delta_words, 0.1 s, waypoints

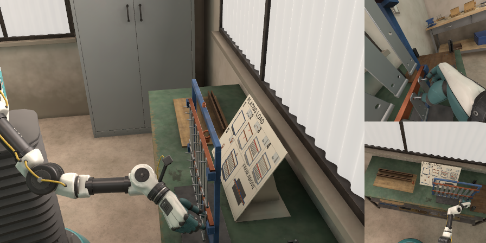R 43 775 783, 84 54 7, 9 -1 -100, 15, tips 15 24 125, 16 65 124, 7 43 71, -10 41 64, -22 40 58. Base. Camera 1681, -2 49 87, 100 3 0

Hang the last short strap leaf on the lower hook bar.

R left 2 near 4 tipaway 0 open 5t500500500i499511501m500500500r500500502l500500500 B500500500
